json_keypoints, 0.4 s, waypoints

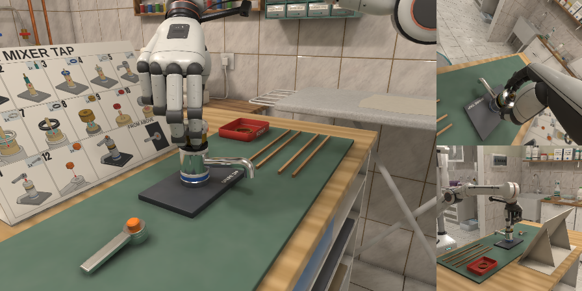R 603 358 124, 0 0 -100, -65 76 0, 54, tips 21 29 176, 34 103 178, 9 104 178, -14 57 94, -30 56 84. Camera 181 697 296, 68 -65 -35, -69 -72 -2
{"arm": {"points": [603.5, 357.5, 244.0, 627.2, 329.9, 123.8, 579.3, 385.8, 124.1], "thumb": [20.9, 28.8, 176.4], "index": [33.9, 103.4, 178.2], "middle": [8.9, 103.9, 177.7], "ring": [-14.2, 57.0, 94.1], "little": [-30.5, 55.9, 84.2]}}

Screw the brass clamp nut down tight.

{"arm": {"points": [603.4, 358.3, 243.8, 624.8, 331.8, 123.7, 580.2, 383.8, 123.9], "thumb": [20.9, 32.3, 176.4], "index": [33.9, 98.9, 178.2], "middle": [8.9, 100.4, 177.7], "ring": [-14.2, 57.1, 94.3], "little": [-30.2, 55.8, 84.1]}}
